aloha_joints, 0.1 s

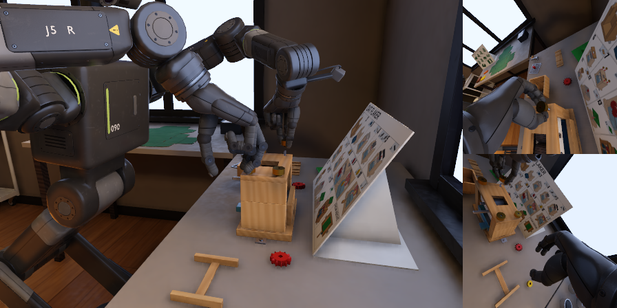R joints 137 69 -118 120 95 -57 20, 447 -245 221, 0 0 -100, 85 53 0, 40, tips 15 19 124, 24 74 125, 6 74 125, -10 40 66, -21 39 59. L joints 121 0 -122 65 117 -111 164, 510 82 187, 0 0 -100, 38 -93 0, 18, tips 15 -28 124, 23 -61 125, 6 -62 125, -10 -43 56, -22 -42 51. Torso joints 225. Base. Camera 573 -701 377, -25 93 -28, 97 25 -2
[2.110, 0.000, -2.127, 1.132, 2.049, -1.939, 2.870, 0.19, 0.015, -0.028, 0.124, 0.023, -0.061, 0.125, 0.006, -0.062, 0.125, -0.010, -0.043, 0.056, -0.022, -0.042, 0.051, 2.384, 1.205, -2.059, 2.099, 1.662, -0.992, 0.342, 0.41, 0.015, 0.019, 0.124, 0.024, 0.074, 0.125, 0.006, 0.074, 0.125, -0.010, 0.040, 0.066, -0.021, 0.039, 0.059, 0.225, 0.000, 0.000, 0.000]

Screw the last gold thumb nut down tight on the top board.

[2.108, 0.002, -2.125, 1.141, 2.046, -1.931, 2.873, 0.03, 0.016, -0.045, 0.119, 0.022, -0.053, 0.122, 0.006, -0.053, 0.121, -0.010, -0.044, 0.055, -0.021, -0.041, 0.052, 2.383, 1.206, -2.060, 2.098, 1.662, -0.991, 0.340, 0.41, 0.014, 0.019, 0.125, 0.024, 0.074, 0.125, 0.006, 0.074, 0.125, -0.010, 0.040, 0.066, -0.022, 0.039, 0.060, 0.225, 0.000, 0.000, 0.000]
